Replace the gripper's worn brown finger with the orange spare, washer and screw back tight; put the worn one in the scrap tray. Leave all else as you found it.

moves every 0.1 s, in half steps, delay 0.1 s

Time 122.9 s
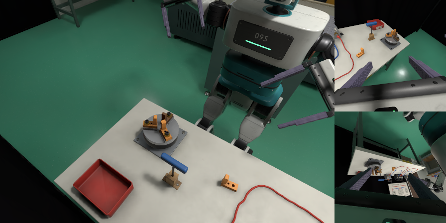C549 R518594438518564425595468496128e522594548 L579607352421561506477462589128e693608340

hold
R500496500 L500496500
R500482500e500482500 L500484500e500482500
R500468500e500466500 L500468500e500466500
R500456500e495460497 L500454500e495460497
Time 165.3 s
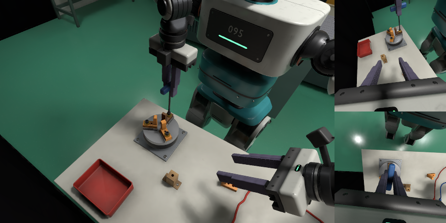C549 R502608364500600500588500452017e464525427 L537611303443568546569510571059e638601295

R500502500500398498500e483528495
R500500500500400500500
R500502500500400500500
R500502500500398498500
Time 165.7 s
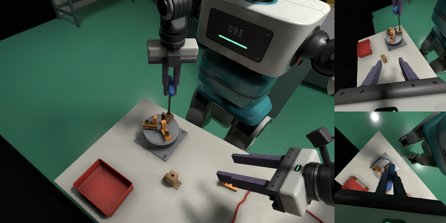C549 R502608364500600500596500527017e460532426 L537611303443568545569510571059e638601295

R500502500500398500500
R500502500500398500500e491522494
R500502500500398500500
R500502500500400500500
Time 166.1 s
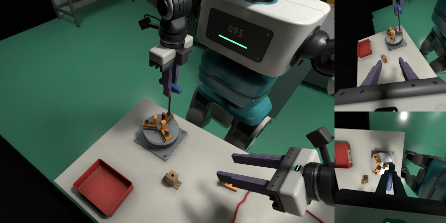C549 R502608364500600500556500583017e458536425 L537611303443568546569510571059e638601295

R500502500500400500500
R500502500500398500500e494522493
R500502500500398500500
R500502500500398500500
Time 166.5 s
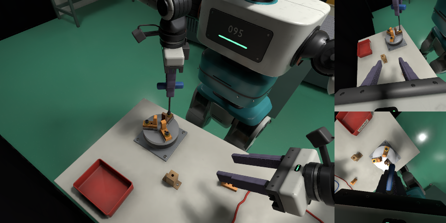C549 R502608364500600499472500596017e455543423 L537611303443568545569510571059e638601295

R500500500500398500500e496520493
R502500500500398500500
R502500500500398500500
R500500500500398500500e498520490
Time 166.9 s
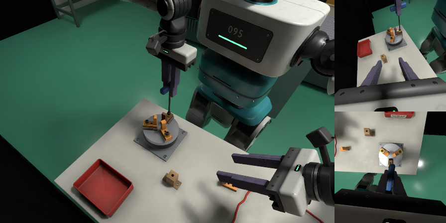C549 R502608364500600500418500557017e454547422 L537611303443568546569510571059e637601295

R500500500500400500500
R500500500500406500500
R502490500500442500500
R502480500
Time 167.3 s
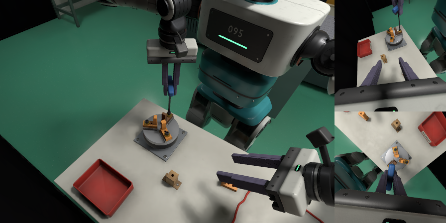C549 R502607364500600500401500489017e453552421 L537611303443568545569510571059e638601295

R500484500500498500500
R500494500
hold
hold
R500492500498506502500e503486503
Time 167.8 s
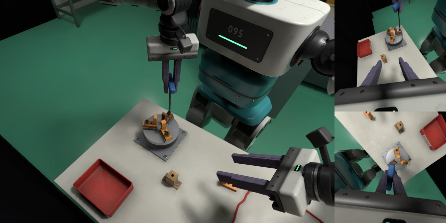C549 R502605364501600500401500485017e454551421 L537611303443568546569510571059e638601295

R498484500497516503500
R494472501495530503500
R488462502491542504500
R471464510487554505500
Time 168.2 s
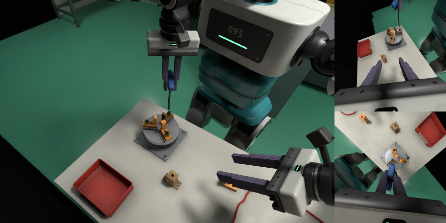C549 R501600364498600496400498503017e454546423 L537611303443568546569510571059e637601295

R453472520483564506500 L500500502498500500472
R433486531482566504500e485492583 L496500509496502501500
R418498540482566502500e482506600 L490502519492506500500
R413504541480566500500e484520608 L479508535482514500500
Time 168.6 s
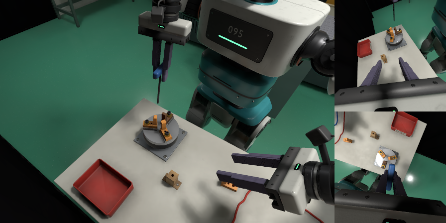C549 R489595370490599486413498549017e451544441 L537611304443569545570512570059e636601294

R411506543477564499500 L470512551473522500500
R411506543477564497500 L461514566469528496500
R409506544476564495500 L455516575464532495500
R409504542474562493500 L453518579462536496500
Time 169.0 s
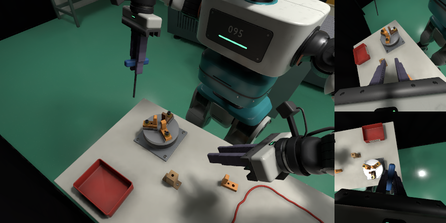C549 R469597379482595475448512584017e451552465 L529614317452579538582524552031e620603290

R413504541474560493500 L455516579464536495500
R422504539476554493500 L455514577468538494500e380484495
R435504532478544492500 L457514575470540492500e386456493
R454502522485530495500 L460516570469540490500e389442499
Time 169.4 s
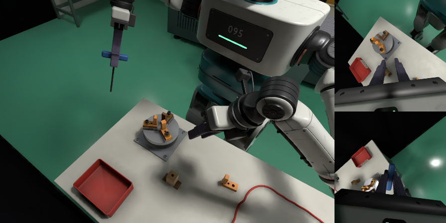C549 R451598388475591466489532594017e457560483 L519618335466590528594530519031e594598288

R472500512491518498500 L463516567471540490500e395432506
R489500504496510499500 L464514563473542489500e401426515
L465512558477542487500e402434529
L467512558479542486500e405440543
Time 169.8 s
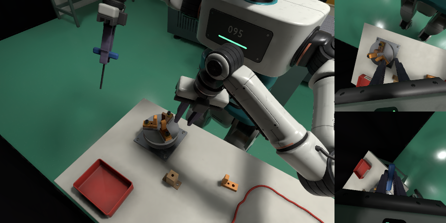C549 R446598391473589464502538592017e458562486 L510621349481597514596521482031e570583293

L469512558479542486500e411444552
L472510551483538485500e423440553
L476510542487532486500e442454547
L483506528492522491500
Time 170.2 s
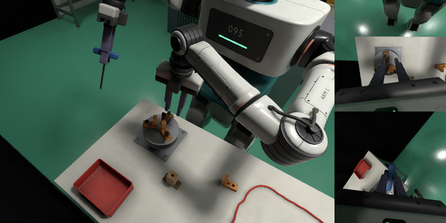C549 R446598391473589464502538592017e458562486 L505624360495600504589506454031e556573302

L491502516497512495500
R500500500 L495500507500506498500
L498500502
hold
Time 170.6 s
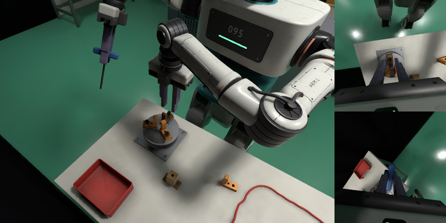C549 R446598391473589464502538592017e458562486 L502625364500600500583500444031e550570308

hold
L500506500
L500516502
L500528502
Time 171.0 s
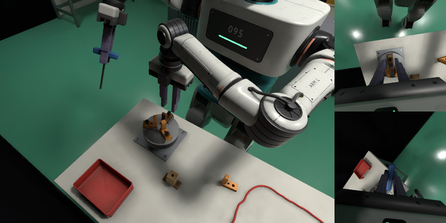C549 R446598391473589464502538592017e458562486 L502625364500600500583500444031e550570307

L500536500
L500536500
L500532502
L500522500
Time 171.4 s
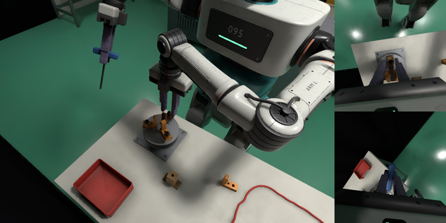C549 R446598391473589464502538592017e458562486 L502633365500600500583500444031e550575307

L500510500
L500504500
hold
L500500500500500500494
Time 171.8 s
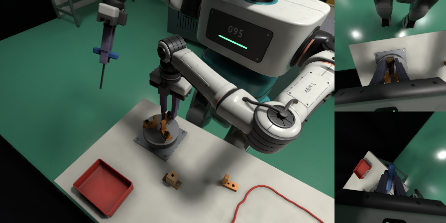C549 R446598391473589464502538592017e458562486 L502635365500600500583500444031e550575307

hold
L500500500
hold
L500500500500500500494
hold
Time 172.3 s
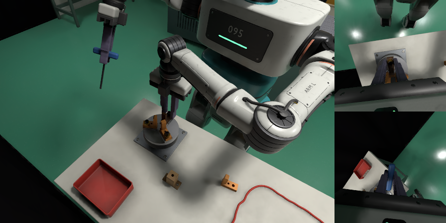C549 R446598391473589464502538592017e458562486 L502635365500600500583500444020e550575307

L500500500500500500494
hold
L500500500500500500494
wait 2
L500496500
L500490500
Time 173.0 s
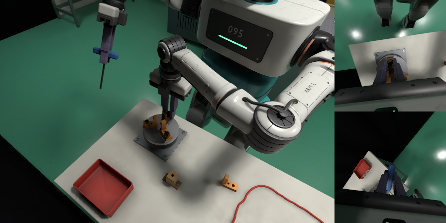C549 R446598391473589464502538592017e458562486 L502635365500600500583500444020e550575307

L500482500
L500474500500496500500
L500460500500490500500
L502448500500482500500
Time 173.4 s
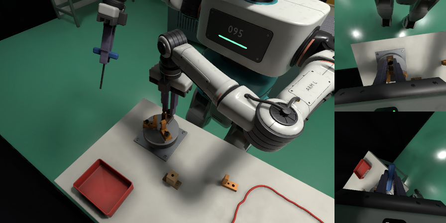C549 R446598391473589464502538592017e458562486 L502629364500600500585500447020e550572307

L507442494500470500500e505452495
L515446485500458500500e516442486
L528460469500452500500
L543476452500450500500
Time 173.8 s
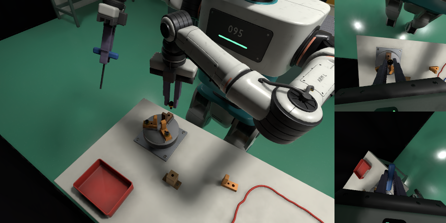C549 R446598391473589464502538592017e458562486 L504619362499600500595501470020e552564306

L555492439500448500500
L563506431500448498500
L566512427502450498500
L568510426502450498500
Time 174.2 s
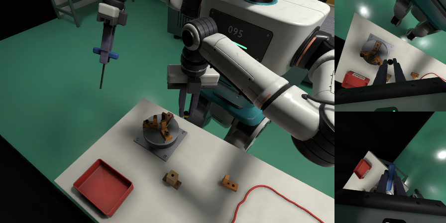C549 R446598391473589464502538592017e458562486 L517618348499600500600501509020e565562295

L568510426500448498500
L567510429498448498500
L565514429500448498500
L565516429500448498500
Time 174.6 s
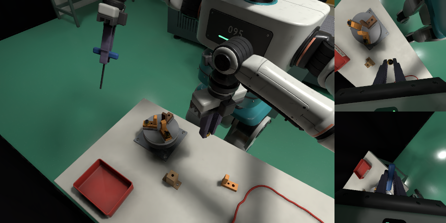C549 R446598391473589464502538592017e458562486 L532620332499600500588501547020e586565285

L565522429500448500500
L563528431500450500500
L558534437500452498500
L551538442500456498500
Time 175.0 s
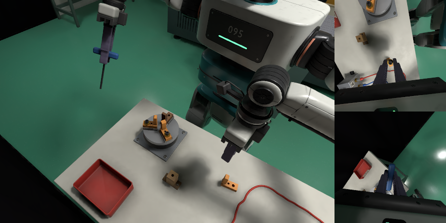C549 R446598391473589464502538592017e458562486 L548627314499600500559500581020e615570282

L541536454498468498500
L528532469498478500500
L515524485500486500500
L505514493
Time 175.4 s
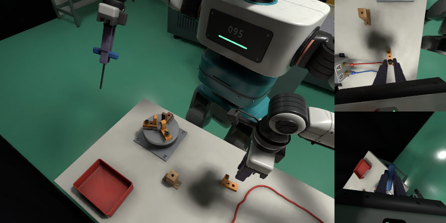C549 R446598391473589464502538592017e458562486 L554634307500600500542500591020e626572284

L500506498
hold
hold
L498510500e502498500
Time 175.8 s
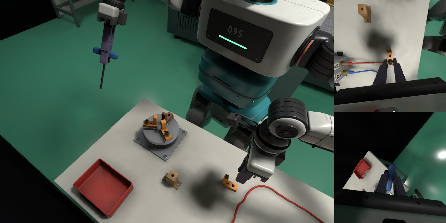C549 R446598391473589464502538592017e458562486 L554635307500600500542500591020e626572284

L498522500
L498538498
L498550498
L500548498
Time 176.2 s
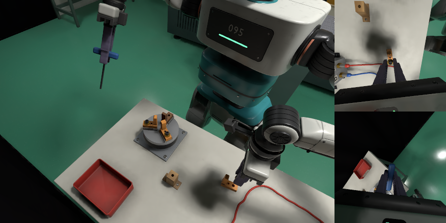C549 R446598391473589464502538592017e458561486 L554643307500600500542500591020e625575284

L500540500
L500528502
L500520500
L500516500
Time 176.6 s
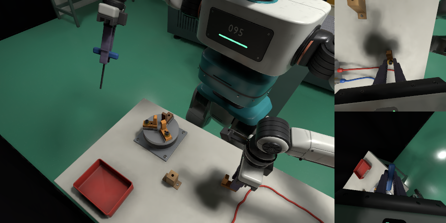C549 R446598391473589464502538592017e458561486 L554650307500600500542500591020e626577284

L500510500
L500504500
L500502500
hold
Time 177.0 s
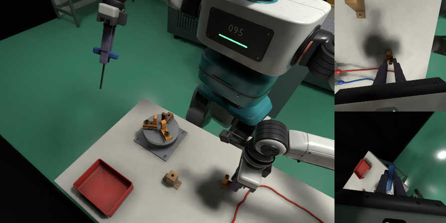C549 R446598391473589464502538592017e458561486 L554651307500600500542500591020e625578284

hold
L500502500
L500506500
L500508500
L500506500500500500512
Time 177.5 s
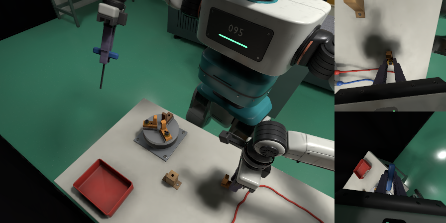C549 R446598391473589464502538592017e458561486 L554652307500600500542500591020e625578284

hold
hold
hold
hold
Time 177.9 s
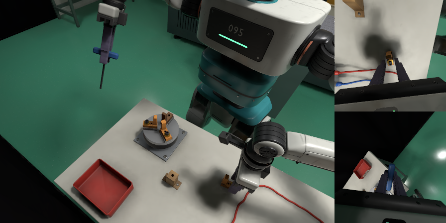C549 R446598391473589464502538592017e458561486 L554653307500600500542500591032e625579284

hold
L500494500
L500484500
L500464500498506502500
L497448503497514503500
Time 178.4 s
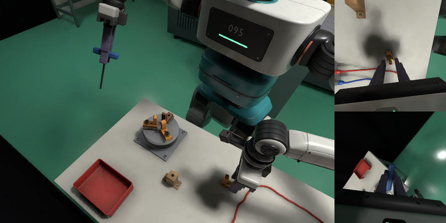C549 R446598391473589464502538592017e458561486 L554648307499600499544501590032e626577284

L488436511493526504500e485474495
L476430521489538504500e469468490
L460432535486548503500
L449438548484554503500
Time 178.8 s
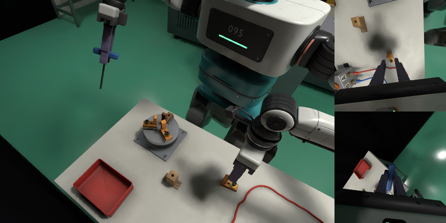C549 R446598391473589464502538592017e458562486 L548634311495600492566509574032e619571282

L440442556484556501500
L437444560484556499500
L435448561482556500500
L433456561480556500500e388456524
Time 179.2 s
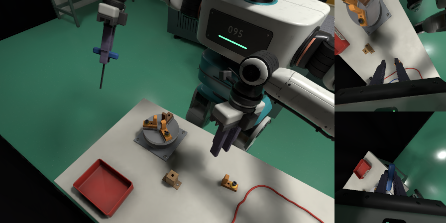C549 R446598391473589464502538592017e458562486 L536622323489598484589517542032e601566282

L432468564479554498500e391438537
L430482566479554496500e393444547
L427494569478554494500e392468558
L425502571478554492500e395482565
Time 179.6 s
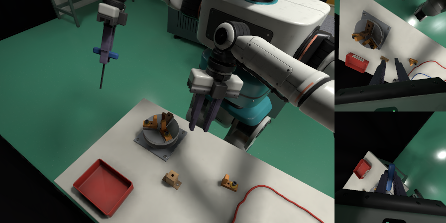C549 R446598391473589464502538592017e458561486 L519616339482594472598517493032e570553294

L427504571476554493500e405484573
L427506569476550493500e416484577
L435514561480544492500
L447524548482536494500
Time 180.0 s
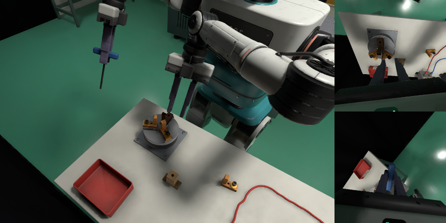C549 R446598391473589464502538593017e458562486 L505618353477590464591507458032e554550307

L465538528489524496500
L480546512496512499500
L491546504498506500500
L496540501
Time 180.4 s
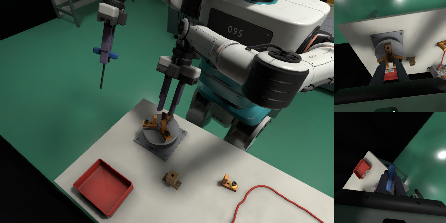C549 R446598391473589464502538592017e458562486 L498627359474588460583499444032e544554317

L498526498
L500514498502500502468
L502506500
hold
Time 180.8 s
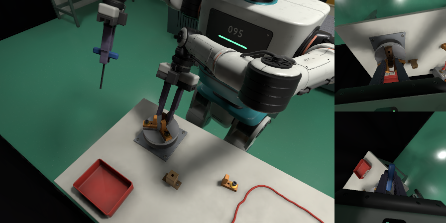C549 R446598391473589464502538592017e458562486 L498631358473588461582500443032e544556317

hold
hold
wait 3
L500496500
L500492500
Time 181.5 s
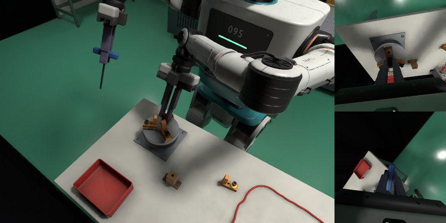C549 R446598391473589464502538592017e458562486 L498631358473588461583501443015e544556317

L500480500
L500468500
L500452500500502500500
L497438497500504500500
